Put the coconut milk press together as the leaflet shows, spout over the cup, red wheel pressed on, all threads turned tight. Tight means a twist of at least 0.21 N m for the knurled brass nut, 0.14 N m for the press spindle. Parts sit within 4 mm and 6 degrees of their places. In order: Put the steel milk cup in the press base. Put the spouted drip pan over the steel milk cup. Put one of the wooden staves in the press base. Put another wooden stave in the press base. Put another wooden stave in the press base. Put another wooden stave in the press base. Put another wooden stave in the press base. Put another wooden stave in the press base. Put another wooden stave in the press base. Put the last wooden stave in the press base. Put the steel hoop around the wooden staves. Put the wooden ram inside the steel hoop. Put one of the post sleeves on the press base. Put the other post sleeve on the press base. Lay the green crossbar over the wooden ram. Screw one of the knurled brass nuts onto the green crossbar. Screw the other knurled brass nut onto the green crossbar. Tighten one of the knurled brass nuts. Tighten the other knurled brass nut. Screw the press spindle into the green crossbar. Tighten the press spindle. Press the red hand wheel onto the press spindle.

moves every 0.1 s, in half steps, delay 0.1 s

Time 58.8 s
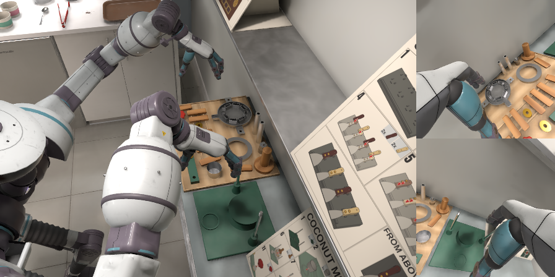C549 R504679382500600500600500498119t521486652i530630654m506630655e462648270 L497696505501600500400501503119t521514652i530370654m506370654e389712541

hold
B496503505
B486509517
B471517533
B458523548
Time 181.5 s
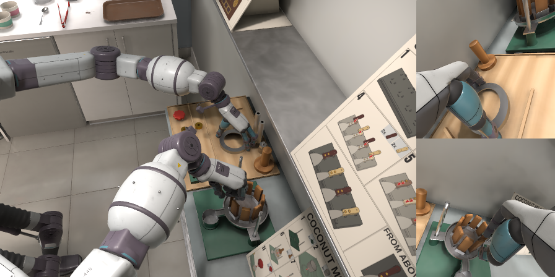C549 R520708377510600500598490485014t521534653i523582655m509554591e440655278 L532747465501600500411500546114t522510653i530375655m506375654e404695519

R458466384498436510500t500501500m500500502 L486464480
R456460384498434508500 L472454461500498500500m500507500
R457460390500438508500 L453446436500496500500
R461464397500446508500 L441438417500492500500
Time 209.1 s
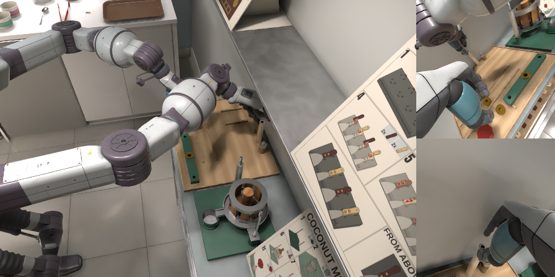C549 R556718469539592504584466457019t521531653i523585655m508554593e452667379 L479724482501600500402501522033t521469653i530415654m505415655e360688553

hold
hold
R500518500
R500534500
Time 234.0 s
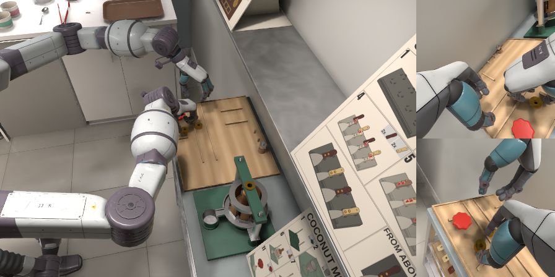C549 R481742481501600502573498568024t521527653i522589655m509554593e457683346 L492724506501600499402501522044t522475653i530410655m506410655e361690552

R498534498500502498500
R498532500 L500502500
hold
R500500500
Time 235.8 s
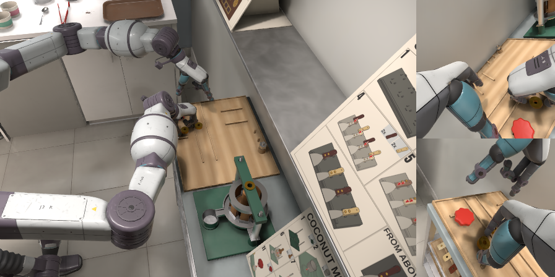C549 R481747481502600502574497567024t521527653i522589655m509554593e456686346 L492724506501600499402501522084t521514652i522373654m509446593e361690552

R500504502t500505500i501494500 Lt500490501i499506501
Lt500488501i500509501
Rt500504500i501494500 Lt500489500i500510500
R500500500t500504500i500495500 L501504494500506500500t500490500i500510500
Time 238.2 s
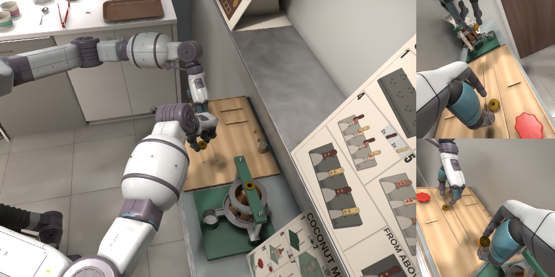C549 R501707426502600502570497571014t522534653i524580654m509555578e450665295 L495736490501600498461502592025t521474653i522411655m509446593e380698539

R565458383e467488435 L503514486500522500500
R567462384500498500500e468490442 L502512490500516500500
R569468384e469492448 L501514494500508500500
R573470385498498500500e474494459 L501514496502506500500
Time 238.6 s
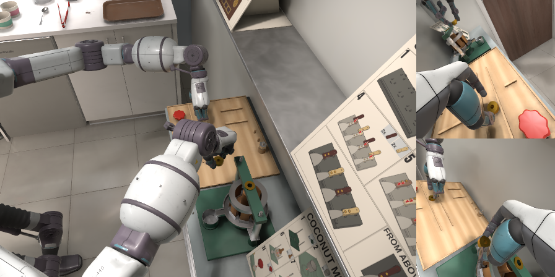C549 R514698402501600502569497572014t522534653i524580654m509555578e443662281 L496739487501600498475502597025t521474653i522411655m509446593e385699535

R575474385498498500500e480496469 L501514496
R575480385e483500474 L500510498500504500500
R576480390500498500500e486500480
R567486402e490498488
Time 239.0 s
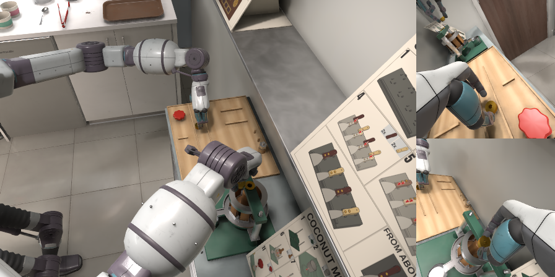C549 R530693379501600502568497573014t522534653i524580654m509555578e438661274 L496742486501600499478502598025t521474653i522411655m509446593e386700534

R555494420
R534506450
R517514477
R506512493
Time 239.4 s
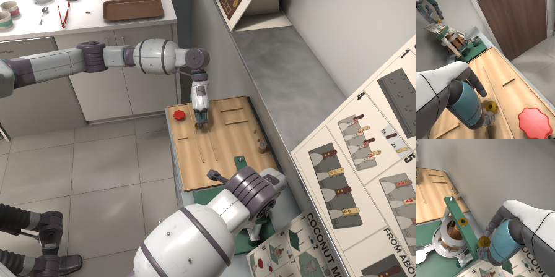C549 R541691362501600503567497574014t522534653i524580654m509555578e437662272 L496741486501600498479502598025t521474653i522411655m509446593e386700534

hold
hold
hold
hold
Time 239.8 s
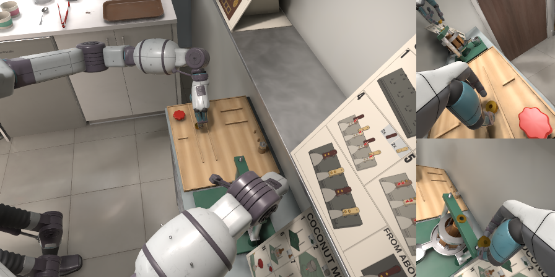C549 R542693361501600502567498574014t522534653i524580654m509555578e437662272 L496741486501600498479502598025t521474653i522411655m509446593e386700534

R500502500500498500500
L500502500
R500504500 L498508500
R498504502 L498512500500498502500
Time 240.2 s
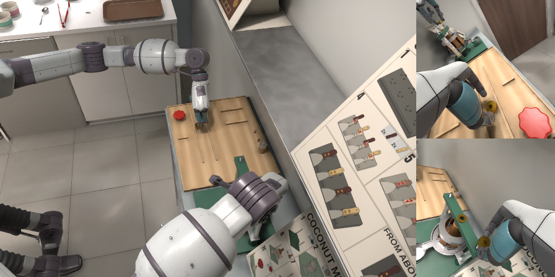C549 R542693361501600502567498574014t522534653i524580654m509555578e437663272 L496742486501600498479502598025t521474653i522411655m509446593e386700534

R498504502 L498512500
R498504500 L500510498
R498506500 L500512498
R498506500 L500512500
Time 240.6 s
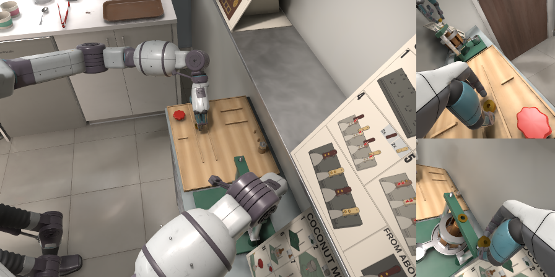C549 R542694361501600502567498574014t522534653i524580654m509555578e437663272 L496744486500600498478502597025t521474653i522411655m509446593e385701534

R500506500 L500512500
R500504500 L500512500
R500506500 L498510500
R500510500
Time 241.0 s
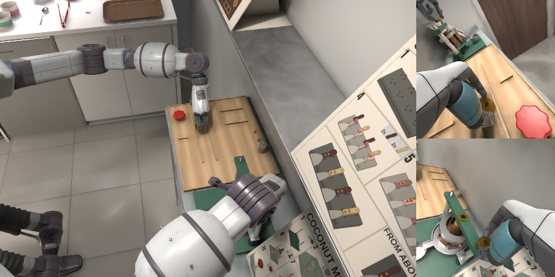C549 R541695361501600502567498574014t522534653i524580654m509555578e437664272 L496747486500600498478502597025t521474653i522411655m509446593e385702533

R500512500
R500512500 L500500500
R500510500498500498500
R500512500
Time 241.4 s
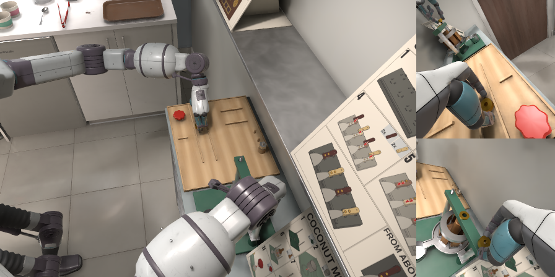C549 R542698361501600502567498574014t522534653i524580654m509555578e437665272 L496747486501600498478502597025t521474653i522411655m509446593e385702534

R500508500
R500498500t503512497
hold
hold
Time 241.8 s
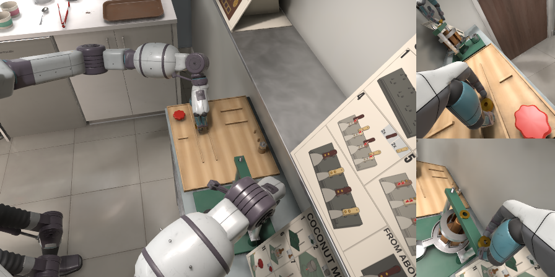C549 R542699361502600501567497574014t522534653i524580655m509555578e436665271 L496747486500600498478502597025t521474653i522411655m509446593e385702533

hold
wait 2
Lt500498500i500501500
L500502500t500495500i501505500
L500502500500502498500t500494500i501505500
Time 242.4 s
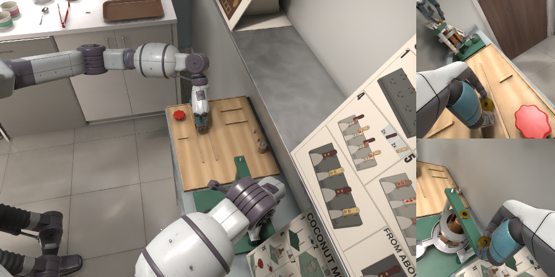C549 R542699361502600501567497574014t522534653i524580655m509555578e436665271 L496747486500600498478502597023t521473654i522412655m509446593e385702533

Lt500495500i501505500
Lt500495500i500505500
Lt500495500i500505500
Lt500500499i500502500
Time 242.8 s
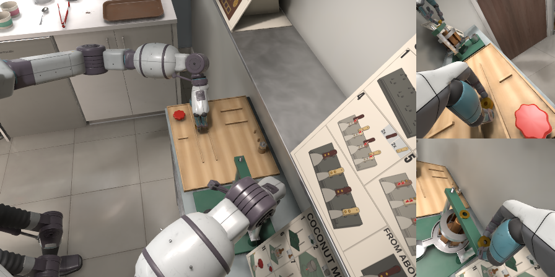C549 R542699361502600501567497574014t522534653i524580655m509555578e436665271 L496747486501600498479502598014t521467654i523418655m509446593e385702534

Lt500496499i500504499m500500499
Lt500491498i501508498m500500496
L500498500t501487497i502511497
Rt501511498i501489498 L502484498500498500500m500500496
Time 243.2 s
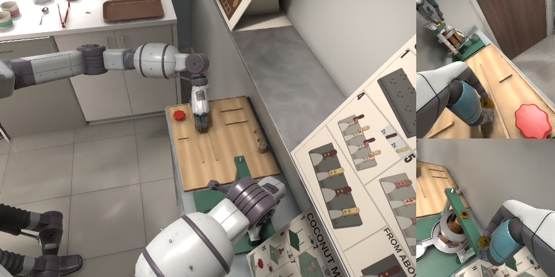C549 R542699361502600501567497574014t522534653i524580655m509555578e436665271 L496747486501600498479502598013t521466653i523419655m509446590e385702534

L506466491500494500500t501488497i502512497m500500496
L515452469500482500500m500500496
L525448442500468500500m500500496
L537438416500450500500
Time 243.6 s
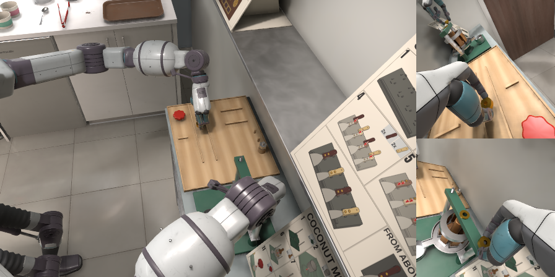C549 R542698361502600501567497574014t522533653i523580655m509555578e436665271 L498740482501600498470502595012t521465653i523419655m509446585e386701534

L542428403498436500500m500500496e517474496
L541426396498430498500e522468495
L536426401498428498500m500500497
L532432403500428498500m500499498
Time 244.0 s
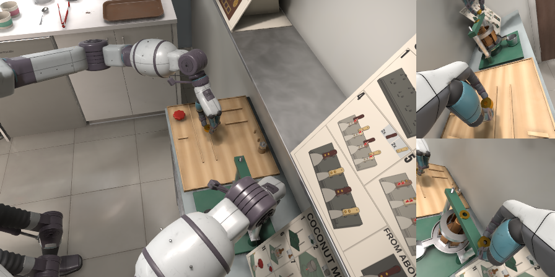C549 R542698361502600501567497574014t522533653i523580655m509555578e436665271 L506727463501600499432502574012t521465653i523419655m509446581e390696532

L533430407500428498500
L534432403500428498500
L536434403500426498500
L541434400500426498500
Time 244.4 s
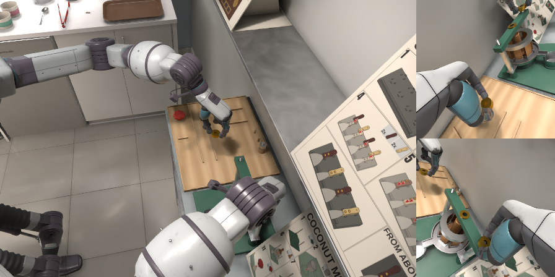C549 R542698361502600501567497574014t522533653i523580655m509555578e437665271 L513713444501600499405502532013t521465653i523419655m509445579e400689525

L547434400500426498500e589450395
L552434395502426498500
L555432391502426498500
L550438396502436498500
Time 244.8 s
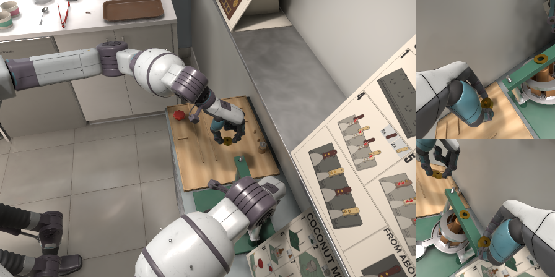C549 R542698361502600501567498574014t522533653i523580655m509555578e437665271 L523700424502600499402502481013t521465653i523419655m509445579e417680505

L544448411504448499500e559442362
L531472441504466499500
L517496469502482498500
L508510492
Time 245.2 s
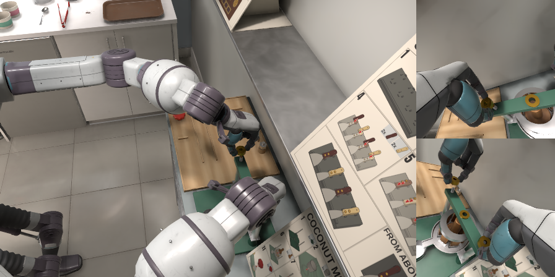C549 R542698361502600502567497575014t522534653i523580655m509555578e437665272 L531691408502600500413502451013t521465653i523419655m509445579e430670478

L502506500500498498500
hold
hold
hold
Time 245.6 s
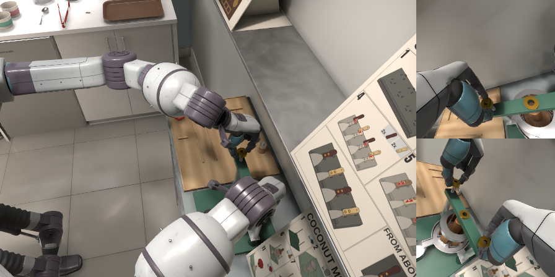C549 R542698361502600501567497574014t522534653i523580655m509555578e436665271 L531692408503600501414503449013t521465653i523419655m509445579e431671476

L500500498502500500500
L500502498504500501500
L500506498
L500510500t502488498m500499499
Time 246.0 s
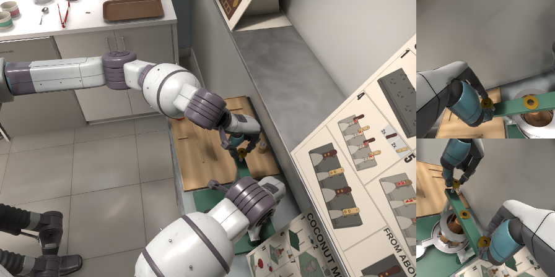C549 R542698361502600501567497574014t522534653i523580655m509555578e436665271 L531693407502600502414503449013t521465653i523419655m509445579e431670475

L500512500
L500512500
L500512500
L500512500
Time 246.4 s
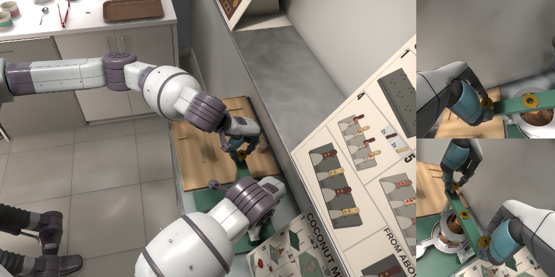C549 R542698361502600501567497574014t522534653i523580655m509555578e436665271 L531695407502600502414503449013t522465654i523419655m509444579e431671475

L500510500
L500510500
L500512500
L500512500
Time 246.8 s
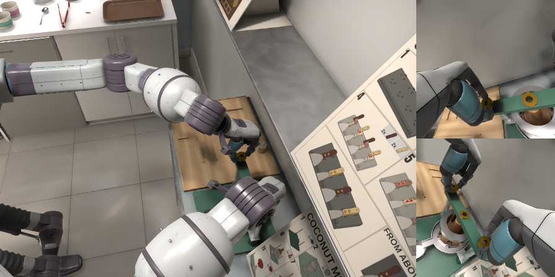C549 R542698361502600501567497574014t522534653i523580655m509555578e436665271 L531698407502600502414503449013t522465654i523419655m509444579e431673475

L500508500
L500500500
hold
hold
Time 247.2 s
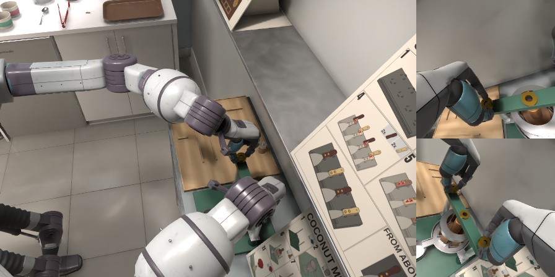C549 R542698361502600501567497574014t522534653i523580655m509555578e436665271 L531698407502600502414503449013t522465654i523419655m509444579e431674475

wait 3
R500498500t500507498i501493498 L500500500t501492498i501508498
Rt500502500i500498500 L500498500t500498500i500502500
Rt500499500i500501500 Lt500501500i500499500
L500500500
R500506500500500502500t500499500i500501500 L502506502498500500500t500501500i500499500
R505510497499502504500 L504512499496500501500
R520510484t500496500i499503500 L514512483t500504500i499496500
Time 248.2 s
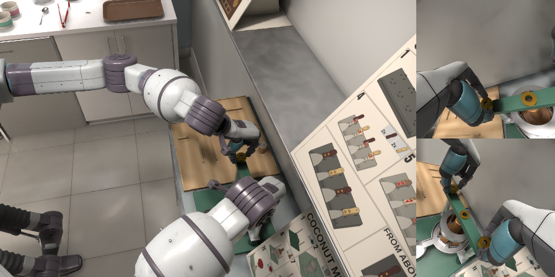C549 R541698361502600501567498574017t522532653i523582655m509555578e437665272 L531698407502600502414503449016t522467654i523417655m509444579e430674475

R534506475t500494500i499508499m500499505 L528506467t500507499i499495499m500501505
R539502498t500496500i499506499m500499507 L538500486m500502509
R530502529t500499500m500501509 L539500519t500502500i500498500m500502509
R502500535t500501500m500500508 L513500534t500499500m500500507
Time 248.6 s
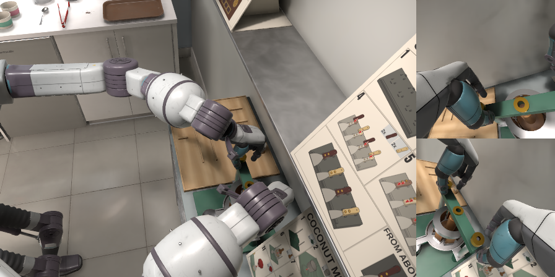C549 R547700358500600501567499574024t521527653i522588655m509554583e439666275 L536700403501600501414501449024t521473653i522413654m509445584e432674469

R477498520i500499500m500500503 L484500527m500500505
R464498513t503504500m500500503 L468498524
R467498521t506504500m500500503e491494486 L473500531t493496499m500500502e488504544
R480498536t507505499 L492500543t492495499
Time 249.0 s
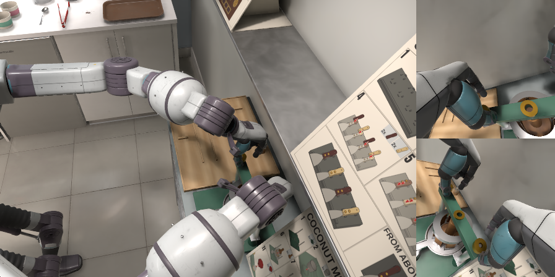C549 R545700362501600501567499574026t516525653i522588655m509555589e439666276 L535700407502600500414502449026t527475654i523412655m509446591e431675473

R491498543t507506499m500500502 L504500546t491493499
R474500525t506509499 L482502533t493489499
R454502496t503512499 L453504510t498487499
R452500457t500506499 L443502473t502495499
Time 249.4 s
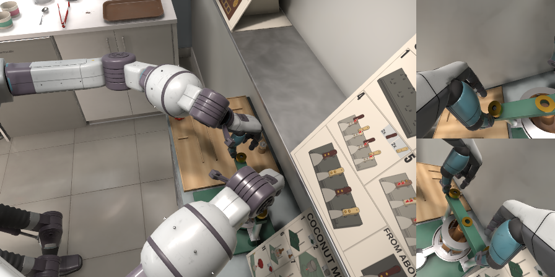C549 R541700369501600501567499574025t524526653i522588655m509554593e439665275 L533699415502600500414502449024t518473653i523412655m509446592e429675480

R469496436t497499500 L453496446t503502500m500500501
R499498451 L486496452t503504501
R524504483t498497501e505496507 L518502475e510486474
R539506490e511494515 L533504481
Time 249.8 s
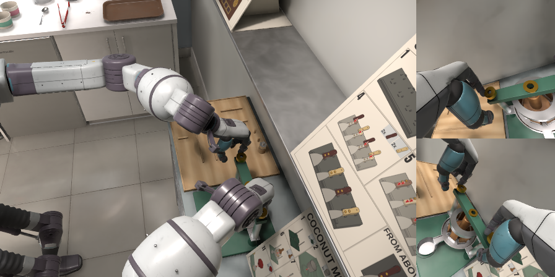C549 R534699360501600501567498574023t522530653i523591655m509554593e433666267 L524699409503600501414503449024t520471653i521407655m509446593e429677480

R536504475i499497499e508496510 L527504469t501500500i501507499
R519504461i499497500e498500498 L507502459
R507500459i499495500 L495496458i501506499
R523498480 L516496473i501508499
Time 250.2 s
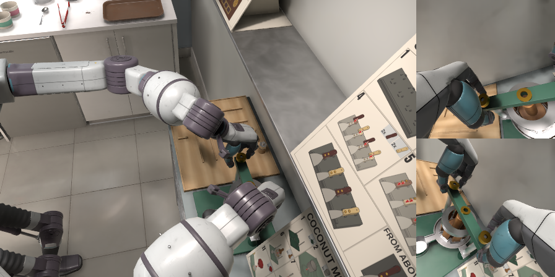C549 R541700357500600501567499574025t522528654i522593655m509555593e435665269 L529700404501600500414501449024t521472654i522408655m509446593e431675474

R547498510i501491499 L546496494i501510499
R549500546 L559500527i500504500
R533504563i500500499 L548504552i500498501
R500502545i500502500e513492517 L512502546i499496501
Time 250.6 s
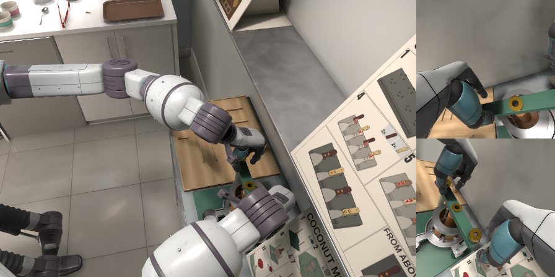C549 R547699357500600502567499574021t522528654i522586655m509554593e439666275 L536699401501600501414501449020t521472654i523416654m509446593e432673468

R474496517 L480498524
R461496510 L467498519t495497499i500499500e491504539
R464496523t506503500 L473498531t492498499
R481498539t507503499 L492500545t492497499
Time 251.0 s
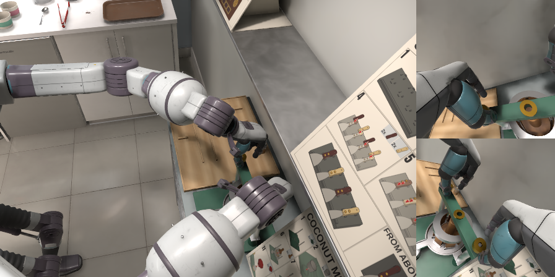C549 R545700362501600501567499574025t517526653i523587655m509555593e439665275 L535700407502600500414502449024t527474654i522412655m509446593e431674473

R491500543t507505499 L502504546t492494499
R476500523t505509499 L482502533t494490498
R454502494t502511499 L453504508t498489498
R453500455t499504500 L443500473t502496500
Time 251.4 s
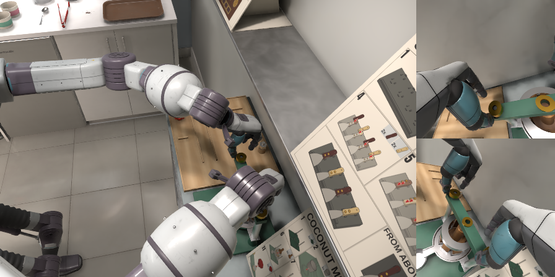C549 R541700369501600501567499574024t524526653i523587655m509555593e439665275 L533700415502600500414502449023t518473653i523412655m509446593e429675480

R467496435t497499500 L453494446t504501501
R498498452 L486496454t504503501
R524504483t498498500e507494508 L518504475e510486472
R541506491 L533506479i501505499
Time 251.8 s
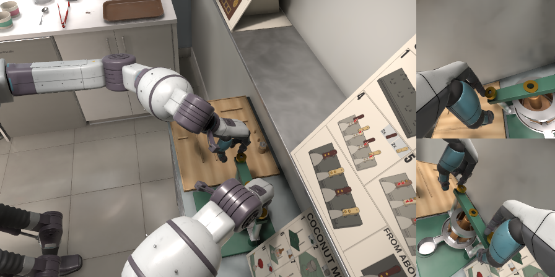C549 R534699360501600501567498574023t522529653i523591655m509555593e433666267 L524699409503600501414503449023t521471653i521408656m509446593e428677481

R538504476i498497499 L530504468i501506499
R519504461 L508502457i501505499
R507500459 L495496458
R523498480i500493499 L516496473i501507499
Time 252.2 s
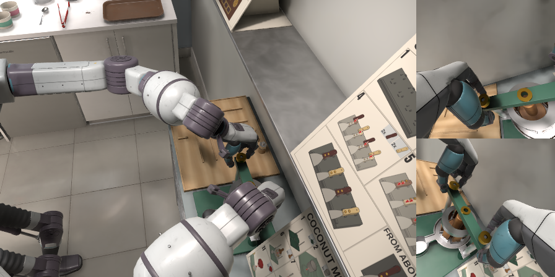C549 R541700357501600501567499574025t522529653i522593655m509555593e435665269 L529700404501600500414501449024t521472653i522408655m509446593e431675474

R547498510i500491499 L546498494i501510499
R549500546i500495500 L559500527i500504499
R533504563i500500501e532490548 L548504552i500499500
R500502545i500502500e513492517 L514502546i499497501
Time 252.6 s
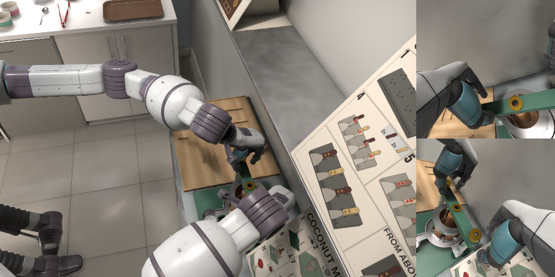C549 R547699357500600502567499574021t522528653i522586654m509555593e439666275 L536699401501600501414501449020t522472653i523415654m509446593e432673468

R474496517i500502500 L480496524e492502535
R461496510 L467498519t495496499e491504539
R465496521t507503500 L473498531t492497500
R481498539 L492502543t491497499
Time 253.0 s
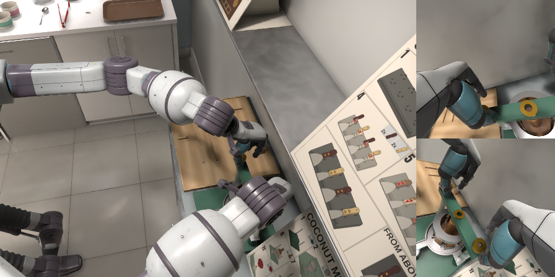C549 R545700362501600501567499574025t517526653i522588655m509555593e439665275 L535699407502600500414502449024t527474654i522412655m509446593e431674473

R492498543t507505500 L504502546t491494499
R476500525t505508500 L482504533t494490498
R454502494t502511499 L453504510t499489499
R453500455t499505499 L443500473t502497500
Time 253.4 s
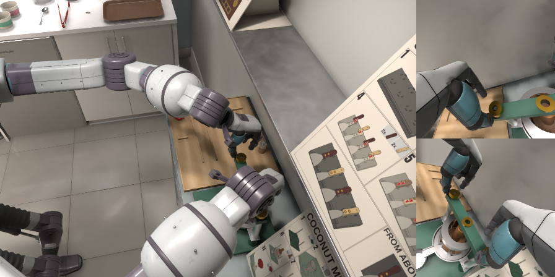C549 R541700369501600501567499574025t524526654i522588655m509555593e439665275 L533700415502600500414502449023t517473653i522412655m509446593e429675480

R469496436t497499500e464498451 L453494444t504501501e505500485
R498498452 L486496452t504503501e510490474
R524502483 L518502475t502502500
R539504490t499499500 L533504481i501505499
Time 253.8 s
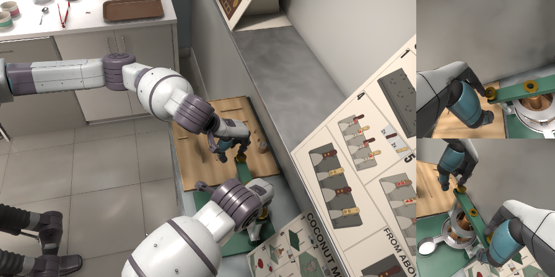C549 R534699360501600501567498574023t522529653i523592655m509555593e433665267 L524699409502600501414503449024t521471653i521407656m509446593e429677481

R538504478t499499500i498496499 L527504469i501506499
R519502461 L508500457i501505499
R507500459 L495498458i501505499
R523498480i500493499 L516496473i501508499
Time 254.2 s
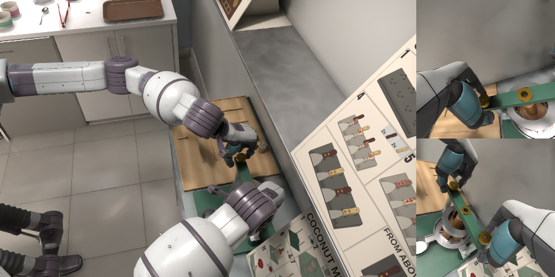C549 R541700357500600501567499574025t522528653i522593655m509555593e435665269 L529700404501600500414501449024t521472653i522408655m509446593e431675474

R546500506i500490499 L543498489
R541500517i500495500 L545498502
Ri500501500 Li499498500
R506502501
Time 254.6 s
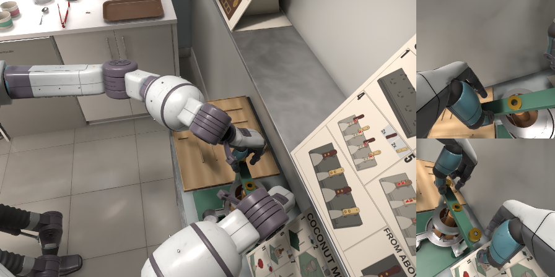C549 R547700355500600501567499574021t521528653i523585654m509555593e438666273 L535700400501600501414501449021t521472653i523415654m509446593e432674467

Ri500502500
hold
hold
R508502530e511494517 L517504526
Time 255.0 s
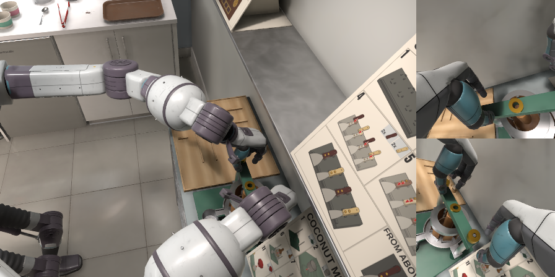C549 R547699355501600501567499574022t521528653i523587654m509555593e438666274 L535699401502600500414502449022t521472653i522413654m509446593e432674467

R509500553e518492529 L527502547500500502500
R494498546e509492514 L509500543
R476500517 L480500524
R465498509 L469500520
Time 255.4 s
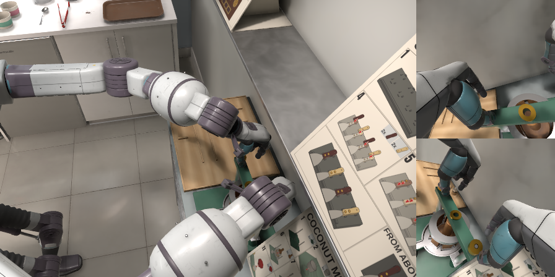C549 R548700362501600501567499574026t517525653i523587654m509555593e440665277 L538700406501600500414501449025t525475654i522412654m509446593e432673470

R467500521t507504500 L475500531t494497499e489504543
R482498537t507504500 L493500541t493497499
R491498541500498500500t507505500 L503502544t493495499
R474500523t505508499 L483504531t494491499
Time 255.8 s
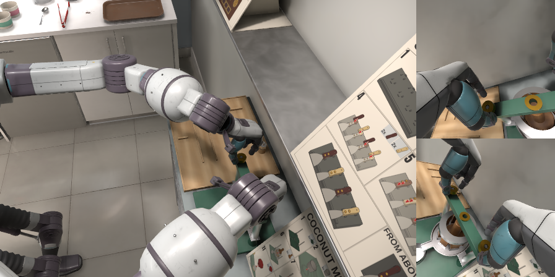C549 R542700364501600501567499574028t520523654i523587654m509555593e439665275 L533699410501600501414502449029t523478654i522413654m509446593e430674477

R454502494500500500500t502510499 L453504508t498489499
R453500455t499504499 L443500471t501496500
R470496434t497499500e464498451 L453494446t503501500e502502492
R499498451t497497500 L486496454
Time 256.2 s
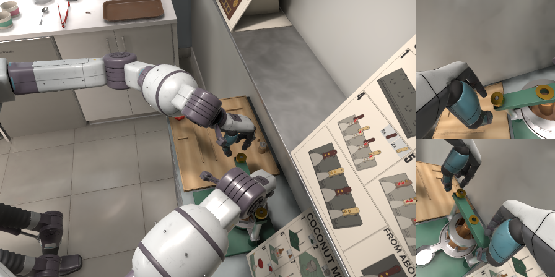C549 R536700365501600500567499574019t525531653i523587654m509555593e435665270 L527700414502600500414501449019t518469653i522412654m509446593e428677483

R524504483 L518502475t502502500
R541504491 L534504477
R540504476i498498500 L528504465i501506500
R521502460 L508502455i501506500
